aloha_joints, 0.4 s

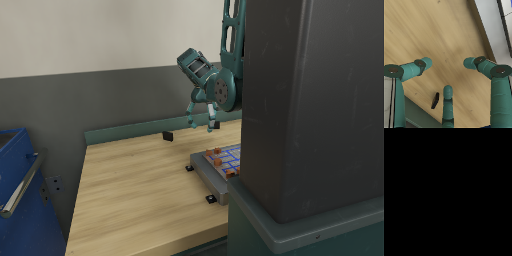R joints -8 1 107 -36 -88 -120, 416 -17 90, 0 0 -100, -55 84 0, 63, tips 0 -40 152, 34 20 152, -35 20 152. Torso joints 842. Base. Camera -296 224 366, 90 -24 -36, -27 -96 -5
[-0.141, 0.012, 1.864, -0.623, -1.539, -2.096, 0.43, 0.000, -0.040, 0.152, 0.034, 0.020, 0.152, -0.035, 0.020, 0.152, 0.842, 0.000, 0.000, 0.000]

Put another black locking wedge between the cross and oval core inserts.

[-0.008, 0.265, 1.532, -0.648, -1.526, -1.985, 0.41, 0.000, -0.039, 0.153, 0.034, 0.019, 0.153, -0.033, 0.020, 0.152, 0.842, 0.000, 0.000, 0.000]
